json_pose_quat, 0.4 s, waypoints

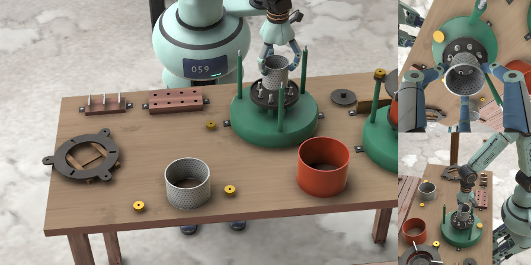R 331 184 204, 0 -1 -100, 99 16 0, 69, tips 0 -42 146, 37 21 146, -37 22 146. Base. Camera 1838 -93 1289, -75 2 -66, 8 100 -5
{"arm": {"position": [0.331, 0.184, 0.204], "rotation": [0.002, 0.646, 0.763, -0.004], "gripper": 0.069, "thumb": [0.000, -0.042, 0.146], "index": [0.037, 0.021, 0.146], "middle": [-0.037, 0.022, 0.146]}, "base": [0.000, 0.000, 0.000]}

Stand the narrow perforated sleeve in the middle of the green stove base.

{"arm": {"position": [0.331, 0.184, 0.202], "rotation": [0.000, 0.646, 0.763, -0.003], "gripper": 0.054, "thumb": [0.000, -0.031, 0.144], "index": [0.023, 0.013, 0.143], "middle": [-0.024, 0.013, 0.143]}}
